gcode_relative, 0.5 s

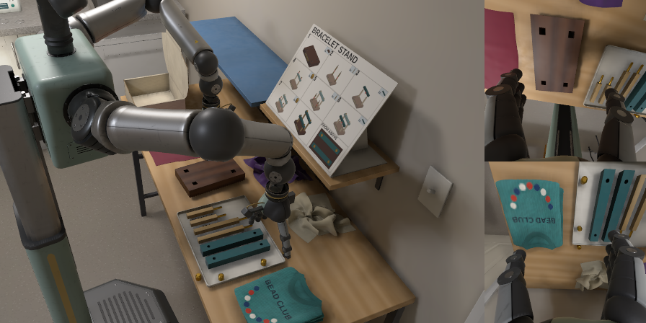R 433 -440 197, 0 0 -100, 0 100 0, 126, tips 0 -75 145, 23 74 147, 0 74 147, -23 74 147. L 484 34 187, 0 0 -100, 0 -100 0, 126, tips 0 76 145, 23 -74 147, 0 -74 147, -23 -74 147. Base. Camera -89 -1123 1113, 41 67 -61, 87 -50 3

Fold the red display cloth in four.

T1 G91 G1 X0.1 Y-0.3 Z-0.3
T2 G91 G1 X0.1 Y-0.4 Z-0.1
M100 (base) 4.1 139.7 -3.2
